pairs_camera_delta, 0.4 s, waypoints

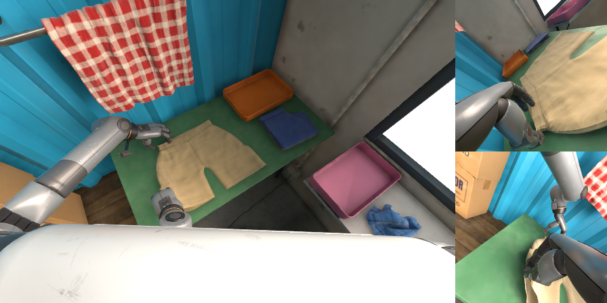R -198 188 641, -5 42 91, -55 -77 33, 0, tips 15 40 124, 23 46 123, 6 50 125, -13 48 120. L -283 -34 809, 2 40 91, -84 50 -20, 52, tips 17 -12 124, 27 -81 125, 6 -81 124, -16 -81 121. Base. Head 2 62. Camera 741, 0 -47 -88

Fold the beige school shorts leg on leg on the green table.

R: position x=+0 y=+0 z=+0 thumb thumb_x=+6 thumb_y=+35 thumb_z=-18 index index_x=-1 index_y=-17 index_z=-8 middle middle_x=+0 middle_y=-12 middle_z=-6 ring ring_x=+0 ring_y=+0 ring_z=+0 | L: position x=-1 y=+2 z=+1 rotation rx=-1.9 ry=+0.6 rz=+0.1 grip=-1 thumb thumb_x=+0 thumb_y=+0 thumb_z=+0 index index_x=+0 index_y=+0 index_z=+0 middle middle_x=+0 middle_y=+0 middle_z=+0 ring ring_x=+0 ring_y=+0 ring_z=+0 | base forward=+0 left=+0 turn_left=+0.0 | head pan=-0.1 tilt=-0.2
